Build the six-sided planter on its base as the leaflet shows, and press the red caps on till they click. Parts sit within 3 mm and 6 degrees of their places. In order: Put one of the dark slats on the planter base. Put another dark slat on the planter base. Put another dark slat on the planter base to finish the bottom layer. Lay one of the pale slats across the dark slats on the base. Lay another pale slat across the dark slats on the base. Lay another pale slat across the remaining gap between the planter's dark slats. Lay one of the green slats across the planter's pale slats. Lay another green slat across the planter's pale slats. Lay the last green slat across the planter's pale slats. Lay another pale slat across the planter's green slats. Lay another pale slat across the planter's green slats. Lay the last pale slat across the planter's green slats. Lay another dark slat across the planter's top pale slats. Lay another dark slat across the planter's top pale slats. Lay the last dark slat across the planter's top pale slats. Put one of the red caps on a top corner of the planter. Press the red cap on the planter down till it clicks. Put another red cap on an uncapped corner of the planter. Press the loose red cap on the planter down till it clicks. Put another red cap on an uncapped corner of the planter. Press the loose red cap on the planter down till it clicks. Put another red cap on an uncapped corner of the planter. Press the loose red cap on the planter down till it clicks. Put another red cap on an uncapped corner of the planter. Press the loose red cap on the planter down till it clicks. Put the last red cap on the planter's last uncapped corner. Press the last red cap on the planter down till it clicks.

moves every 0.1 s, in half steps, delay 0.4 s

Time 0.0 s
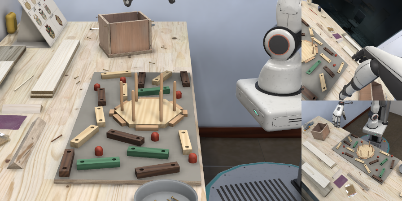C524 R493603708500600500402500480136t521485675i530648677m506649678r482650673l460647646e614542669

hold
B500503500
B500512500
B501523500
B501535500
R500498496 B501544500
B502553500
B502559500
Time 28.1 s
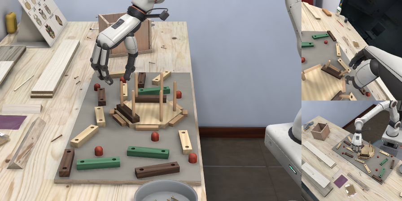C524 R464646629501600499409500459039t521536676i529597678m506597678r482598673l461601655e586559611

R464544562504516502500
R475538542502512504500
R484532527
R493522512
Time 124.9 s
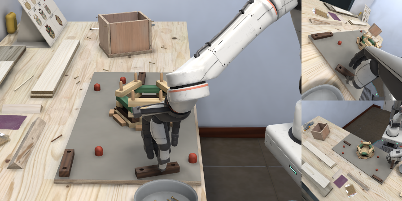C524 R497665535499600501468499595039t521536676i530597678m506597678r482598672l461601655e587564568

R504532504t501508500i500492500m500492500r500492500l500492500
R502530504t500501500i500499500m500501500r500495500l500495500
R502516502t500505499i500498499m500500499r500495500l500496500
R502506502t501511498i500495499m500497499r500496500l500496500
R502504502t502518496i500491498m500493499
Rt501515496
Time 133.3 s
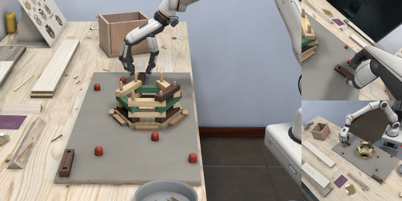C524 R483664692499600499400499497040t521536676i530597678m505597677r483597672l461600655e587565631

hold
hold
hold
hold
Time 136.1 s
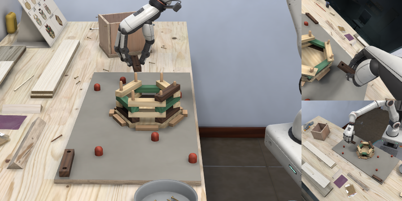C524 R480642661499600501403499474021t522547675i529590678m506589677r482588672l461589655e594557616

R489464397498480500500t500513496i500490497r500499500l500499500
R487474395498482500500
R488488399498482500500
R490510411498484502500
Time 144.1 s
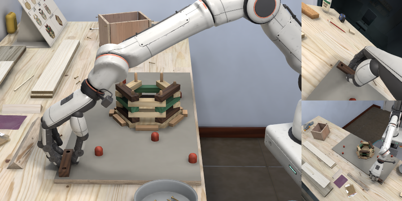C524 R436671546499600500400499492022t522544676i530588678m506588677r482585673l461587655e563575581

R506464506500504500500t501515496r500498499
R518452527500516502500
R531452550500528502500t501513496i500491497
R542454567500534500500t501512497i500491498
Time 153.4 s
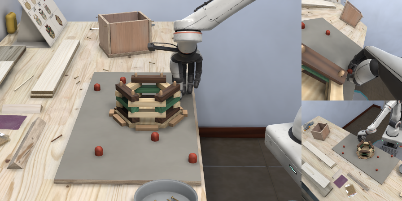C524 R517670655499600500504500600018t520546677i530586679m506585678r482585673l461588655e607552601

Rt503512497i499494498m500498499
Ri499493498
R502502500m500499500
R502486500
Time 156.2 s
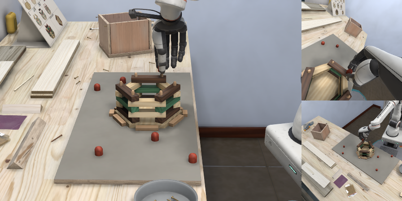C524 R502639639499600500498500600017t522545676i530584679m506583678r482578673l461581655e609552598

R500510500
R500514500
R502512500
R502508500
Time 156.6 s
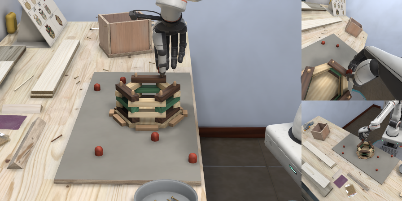C524 R502641639499600500497500600017t521545677i530584679m506583678r482578673l461581655e609552598

R502506500
hold
hold
hold
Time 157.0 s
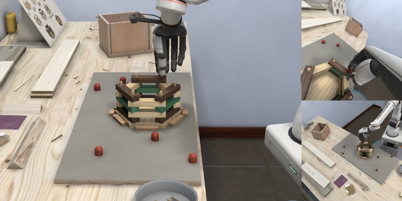C524 R502643639499600501497499600016t522546676i530584679m506583678r482578673l461581655e608552598

Rt500502500i500497499
Rt500501500i500499500
Rt500499500i500501500r500501500l500501500
Rt500499500i500501500m500502500r500502500l500502500
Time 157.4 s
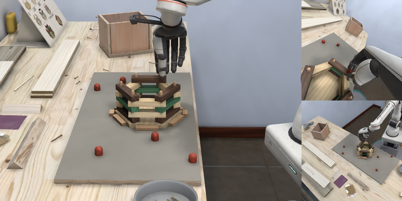C524 R502644639499600500497500600016t522546676i530584679m506583678r482578673l461581655e608552598

Rt500498500i500502500m500503500r500503500l500503500
Rt500497500i500502500m500503500r500503500l500503500
Rt500494500i500507500m500507500r500507500l500507500
Ri500508499m500507500r500511500l500511500
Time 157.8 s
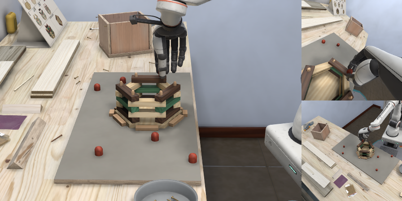C524 R502644639499600500497500600018t521545677i530585679m506583678r482579673l461582655e608552598

Rt500498500i500505499r500511500l500510500
Rl500506500
Rt500501500m500501500
R500496500
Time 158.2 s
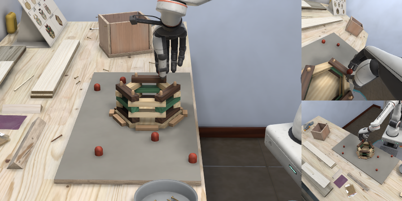C524 R502644639499600500497500600030t521539677i530592679m506591678r482587673l461590655e608552598

R500490500
R500480496
R501472492
R502474476
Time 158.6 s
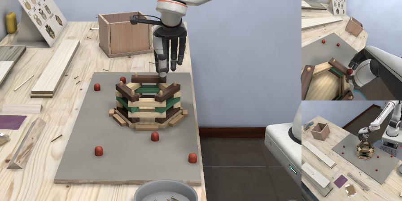C524 R502644639499600500497500600032t521540677i530593678m506593678r482594673l461596655e608552598

R502484462
R502500472
R501516492
R500524500
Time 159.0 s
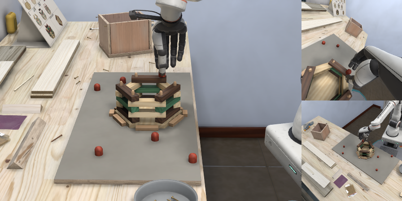C524 R502639636499600500497500600032t521540677i530593678m506593678r482594673l461596655e610552598

R502530498
R504530498
R504526498i500500501m500501501
R504512498
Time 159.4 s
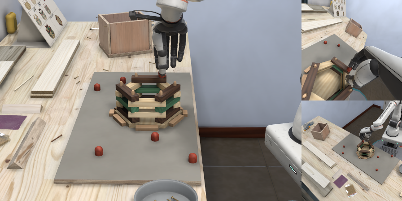C524 R502639633498600502497498600032t521540677i530593678m506593677r482594673l461596655e610552597

R504498500
R503496516m500502501
R502502532m500501500
R500514530
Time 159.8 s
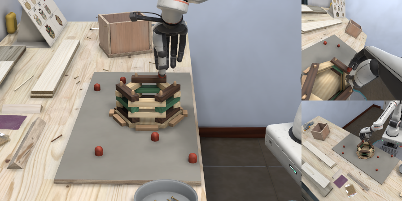C524 R502639633499600502497498600032t521540677i530593678m506593678r482594673l461596655e610552597

R501526520m500499500
R501526510
R502518502
R502508500
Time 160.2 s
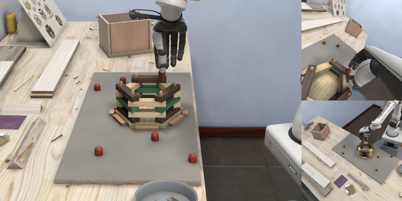C524 R502640638499600500497500600032t521540677i530593678m506594678r482594673l461596655e609552598

hold
hold
hold
R500500500t500505500i500494500m500494500r500494500l500495500
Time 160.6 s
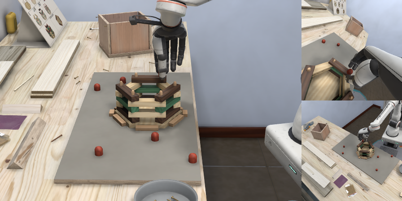C524 R502644639499600500497500600032t521540677i530593678m506593678r482594673l461596655e608552598

R500502500t500511500r500489500l500490500
Rt500506500i500494499m500494499r500494500l500495500
R502498500t500501500i500494500m500494500r500495500l500495500
Rt501503498i500497499m500499499r500496500l500496500
Rt501510497i500495498m500499499
Rt502517495i499493497m500498498
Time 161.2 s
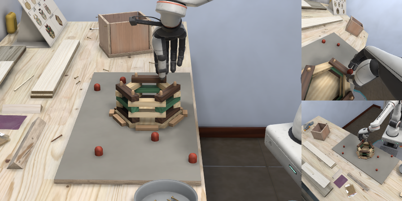C524 R502645639499600500497500600020t521546677i530588678m506588678r482586673l461589655e608552598

Rt501517495
R502492500i499491497m500497499r500499500l500499500
R502488500i500490497
Rt502515496l500499500
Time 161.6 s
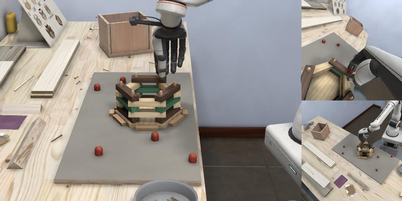C524 R502645639499600500497500600016t521547676i530584677m506585677r482582673l461585655e608552598

R502490502i499489497l500499500
Rt501516495r500499500
hold
hold
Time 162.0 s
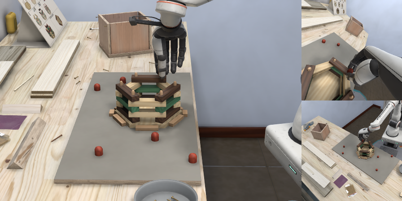C524 R502644639500600500497500600014t521549676i530585678m506583676r482581673l461584655e608552598

R502496502t501508498i500494498m500499500
R502502502t501500500i501500500m500499500r500501500
Rt500499500i500501500m500501500r500502500l500501500
Rt500498500i499502500m500502500r500503500l500502500
Rt500498500i499502500m500503500r500503500l500503500
Rt500498500i500503500m500504500r500503500l500504500
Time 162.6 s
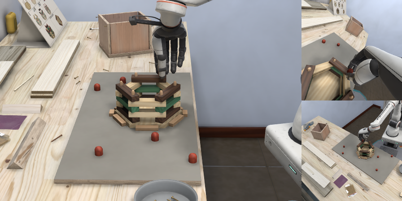C524 R502645639499600501497499600014t522548676i530585678m506582677r482580673l461583655e608552598

Rt500493500i500508500m500509501r500511500l500511500
R500494500t500491500i500509500m500511501r501511500l500514500
R500478500r500511500l500511500
R498464506r500506500
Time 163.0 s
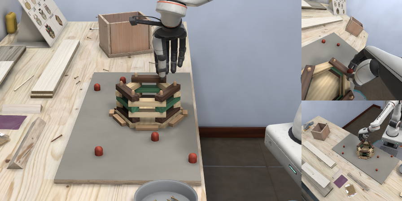C524 R502644639499600501497499600020t521545676i530588678m506585676r482584673l461586655e608552598

R480466533500496500500
R460480562500492500500m500501500
R447500577500492500500
R443514582500492500500
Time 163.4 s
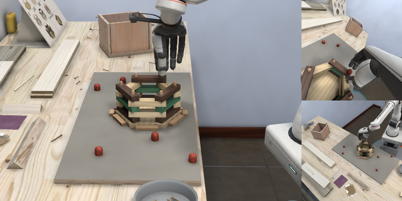C524 R501639640499600501497499600039t521536676i530597678m506596677r482597673l461600655e609552598

R445526583502490500500
R447530583502490502500
R447534581502490504500
R447538579502490504500
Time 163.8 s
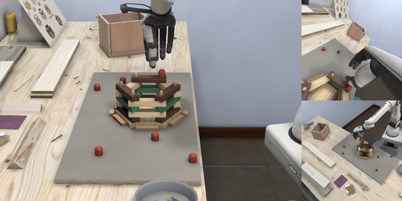C524 R491639655500600500491500600040t521536676i530597678m506597678r482598673l461600655e598554602

R449544579504492504500
R451546575504492504500
R458546563502492502500
R467544550
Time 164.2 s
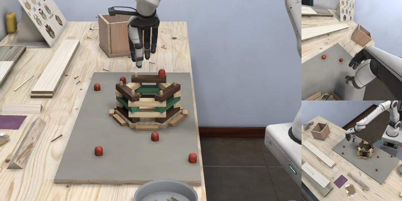C524 R479647673501600499483501599040t521536676i530597678m506597678r482598673l461600655e585560609

R478538533504498504500
R489532519
R496520506
R500512500
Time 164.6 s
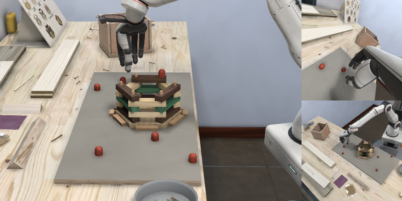C524 R469657687501600500478501598040t521536676i530597678m506597678r482598673l461600655e574568617

R502506498
R502502498
hold
hold
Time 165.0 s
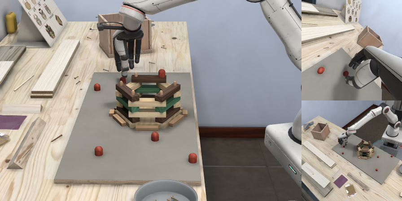C524 R467663690500600501477499597040t521536676i530597678m506597678r482598673l461600655e571570619

hold
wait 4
R502518498t500505500i500493499m500495500r500494500l500494500
R502536496498498500500t500511500i500488499m500490500r500488500l500489500
R502536496t500511500i500488500m500489500r500488500l500488500
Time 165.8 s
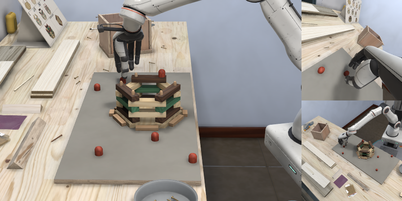C524 R467663689500600501478499597040t521536676i530597678m506597678r482598673l461600655e571570619

R504522498t500501500i501500500m500501500r500495500l500495500
R502510500t500505499i500498500m500499500r500497500l500497500
Rt501509497i500496498m500498499r500497500l500497500
Rt501511497i499494498r500499500l501499500
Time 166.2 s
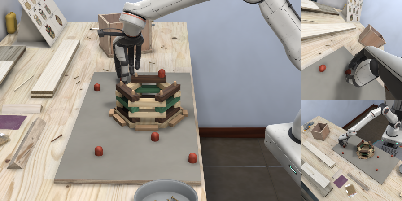C524 R467669689500600500477500597020t521545677i530586678m506588678r482587673l460590655e570571620

Rt501510497i500494498r500498500l501499500
Rt501507499i500495499
Rt502507498i500494499m500499500
hold
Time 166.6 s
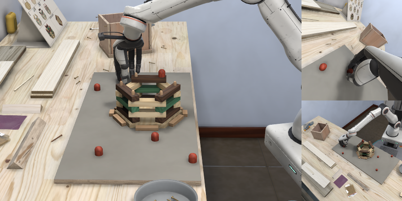C524 R467671689500600500477500597016t521549675i530586677m506586677r482584673l461586655e570571620

R502498498t502508498i499493498m500498500r500499500l500498500
R502480496
R505460490t502506499
R510440465t502505499i499494498m500501500
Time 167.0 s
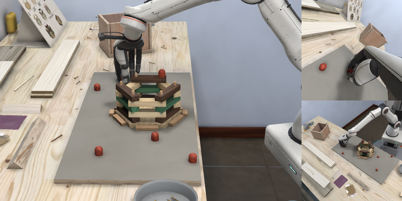C524 R467671689500600500477500597015t520549675i530586678m506585677r482582673l461586655e570571620

R518434437500502500500
R525436421
R526440413t502507498m500499500
R526440411500502498500t502509498i500493498
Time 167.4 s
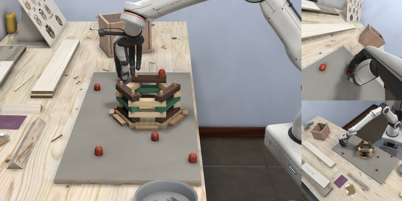C524 R468664686499600500477500597015t520549676i530586678m506584677r482582673l461584655e573568617

R526440409
R526444407498502498500i500492498m500499500r500499500
R528448408t502509498l500499500
R525456415i499491498m500498500
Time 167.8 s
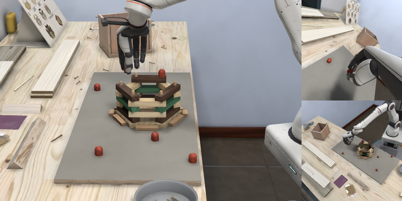C524 R473650668499600501478498598015t521549676i530586678m506585677r482582673l461584655e583561608

R521468429
R516482445t503510497i499490497m500498499r500499500l500499500
R513496461i500491497
R507506480t503509498i500492498m500499500
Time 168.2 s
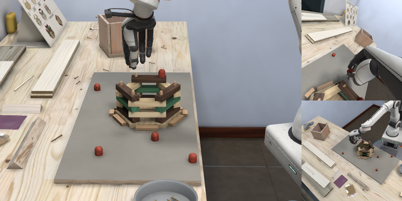C524 R479639648499600502479498598014t521549676i530586678m506584677r482581673l461583655e592556601

R502508494t502506498i500493498
R502508500498502500500t502505499i499493498m501500500
R502504500t502504499i499494498
R502502500
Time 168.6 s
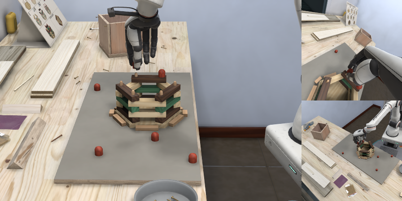C524 R481638639499600501479499598014t521549676i530586678m506583677r482580673l461582655e595555599

Rm499500500
R502500500
hold
Rt501503499i500495499m500501500
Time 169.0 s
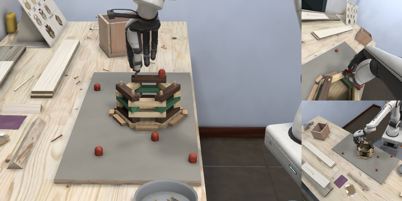C524 R481639639499600501480499598015t521548676i530586678m506584677r482580673l461582655e595555599

hold
hold
Rt501505499
hold
hold
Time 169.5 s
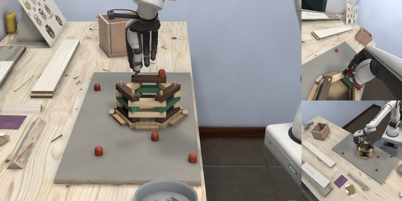C524 R481639639499600500480499598016t521547676i530585678m506584677r482580673l461582655e595555599

R502500500
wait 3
R500500502
R500502502
R502506502
R502508500
R502510500
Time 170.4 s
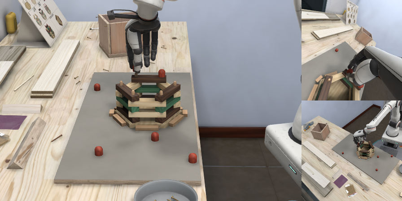C524 R481639639499600500480499598016t521547676i530585679m506584677r482580673l461582655e594555599

R502512500
R502510500
R502508500
R502504500
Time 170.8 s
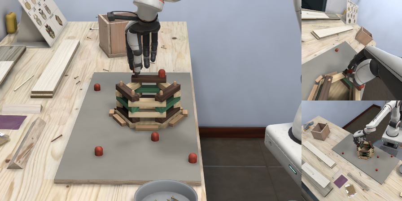C524 R481641640499600500480500598016t521547676i530585679m506584677r482580673l461582655e594555599

Rt501504499
hold
hold
Rt501502500i500498499
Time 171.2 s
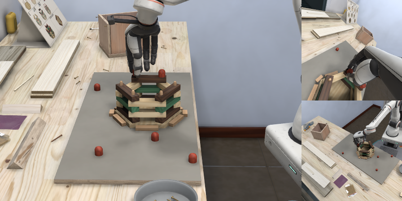C524 R481644640500600500480499598016t521547676i530585679m506584677r482580673l461582655e593556600

R500500500t500501500i500499500
Rt500499500i500501500m500501500r500501500l500501500
Rt500498500i500502500m500502500r500502500l500502500
Rt500498500i500503500m500503500r500503500l500503500
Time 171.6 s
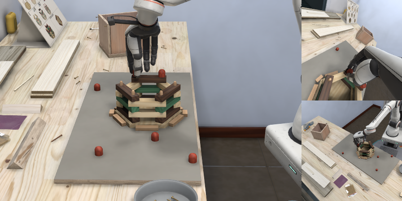C524 R481644640499600500480499598016t521547677i530585678m506584677r482580673l461582655e594555600

Rt500497500i500503500m500503500r500504500l500504500
Rt500495500i500507500m500506501r500511500l500510500
Ri500505500r500511500l500510500
Rl500508500
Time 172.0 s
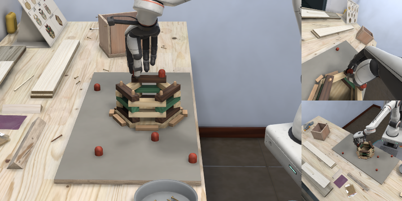C524 R481644640499600500480499598020t521545677i530587679m506586677r482582673l461584655e593556600

Rm500502500
hold
hold
R502496500
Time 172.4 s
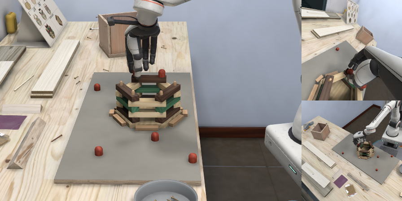C524 R481644640499600500480499598031t521540677i530593679m505592678r482593673l461595655e593556600

R502492500
R502484498
R502474496
R505470484
R510476467
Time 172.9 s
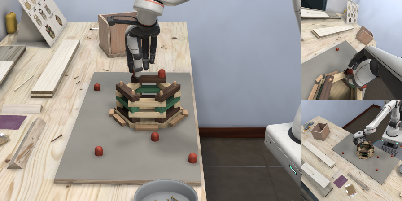C524 R481643640499600500480499598032t521540677i530593679m505593678r482594673l461597655e593556600

R510492467
R505510484
R502520498
R502528500i499500500
